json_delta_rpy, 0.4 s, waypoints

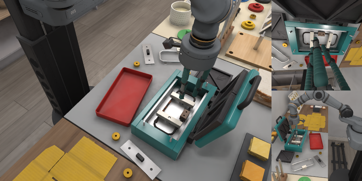R 650 -42 118, 1 0 -100, 72 -70 0, 37. Base. Camera 748 -508 647, -35 54 -77, 84 55 1

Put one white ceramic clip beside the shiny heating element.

{"arm": {"position": {"x": -14.2, "y": -69.2, "z": -24.2}, "rotation": {"roll": -0.1, "pitch": 0.2, "yaw": 10.0}, "grip": 0.31}}
